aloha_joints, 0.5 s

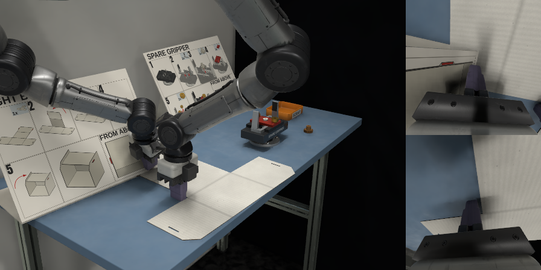R joints 27 38 -92 90 31 -55 11, 274 -199 12, 1 2 -100, 89 -46 0, 0. L joints 24 -6 -74 54 0 -62 41, 398 -85 29, 37 3 -93, -50 -84 -23, 0. Torso joints 614. Base. Camera -692 -475 584, 90 20 -38, 21 -98 0
[0.414, -0.099, -1.292, 0.949, 0.001, -1.085, 0.711, 0.00, 0.465, 0.661, -1.603, 1.573, 0.538, -0.954, 0.183, 0.00, 0.614, 0.000, 0.000, 0.000]

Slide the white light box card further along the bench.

[0.421, -0.086, -1.294, 0.931, -0.019, -1.090, 0.714, 0.00, 0.464, 0.671, -1.615, 1.567, 0.546, -0.973, 0.174, 0.00, 0.614, 0.000, 0.000, 0.000]
